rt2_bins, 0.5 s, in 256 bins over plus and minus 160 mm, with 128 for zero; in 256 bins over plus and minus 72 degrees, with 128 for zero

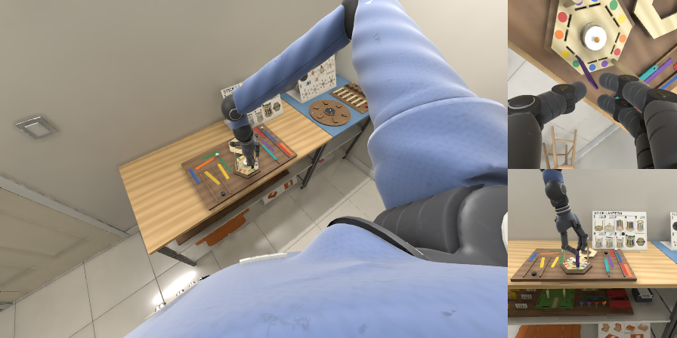R 668 -225 154, 17 -24 -96, 84 -47 26, 13, tips 0 -19 177, 15 17 178, -15 17 178. Base. Head -20 55. Camera 125 -30 883, 53 -19 -82, -34 -94 0

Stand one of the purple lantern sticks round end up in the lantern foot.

0 128 129 128 128 128 128 255 128 135 128 128 121 128 128 122 128 128 128 128 128 128
